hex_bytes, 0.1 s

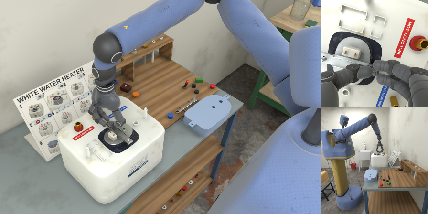R -145 875 791, -1 100 0, -85 -1 52, 4, tips 0 -15 159, 15 6 158, -15 15 161. Base. Camera 1113, 5 70 71, 100 -7 0

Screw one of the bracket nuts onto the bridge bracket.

8017F57F480B80080BEC1800800800800831800800800800800800800
